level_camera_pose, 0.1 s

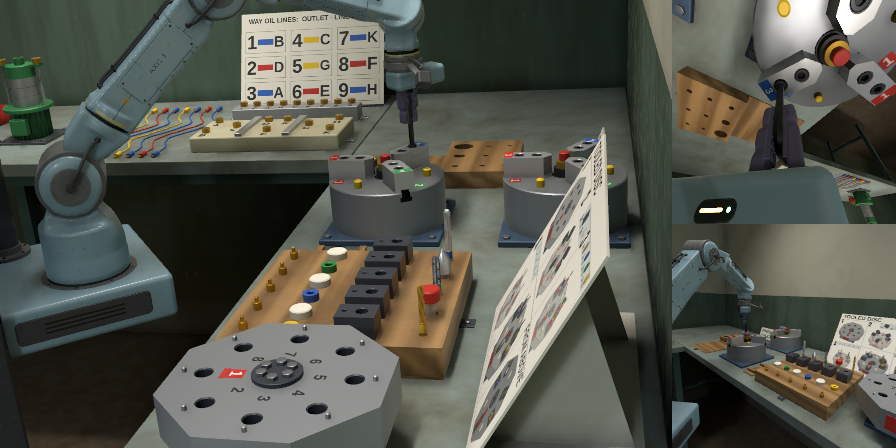R 91 437 1728, 1 100 1, -86 1 -51, 7. Base. Camera 622, -3 35 94, 100 9 0
R523609682501600501414501449007 B500500500

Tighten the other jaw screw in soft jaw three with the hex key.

R523609682501600501401501483000
